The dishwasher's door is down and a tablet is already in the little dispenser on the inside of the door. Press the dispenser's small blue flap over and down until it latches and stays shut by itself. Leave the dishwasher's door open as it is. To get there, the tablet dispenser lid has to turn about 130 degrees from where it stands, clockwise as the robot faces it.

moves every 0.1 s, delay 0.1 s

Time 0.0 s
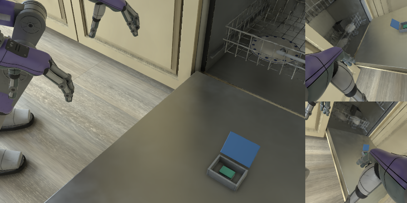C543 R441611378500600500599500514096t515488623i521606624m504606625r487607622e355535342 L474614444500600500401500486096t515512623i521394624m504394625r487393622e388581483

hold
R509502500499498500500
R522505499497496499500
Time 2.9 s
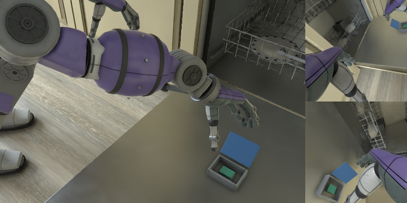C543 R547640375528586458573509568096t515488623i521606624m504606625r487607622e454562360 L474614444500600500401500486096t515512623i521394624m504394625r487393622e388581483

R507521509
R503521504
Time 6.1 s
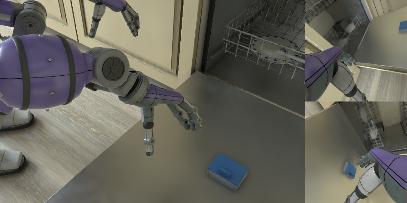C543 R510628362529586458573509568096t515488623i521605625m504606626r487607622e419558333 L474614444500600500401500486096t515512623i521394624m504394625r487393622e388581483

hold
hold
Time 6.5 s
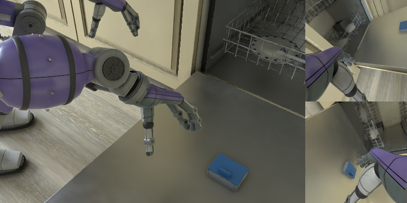C543 R510628362528586458573509568096t515488623i521605625m504606626r487607622e419558333 L474614444500600500401500486096t515512623i521394624m504394625r487393622e388581483

done
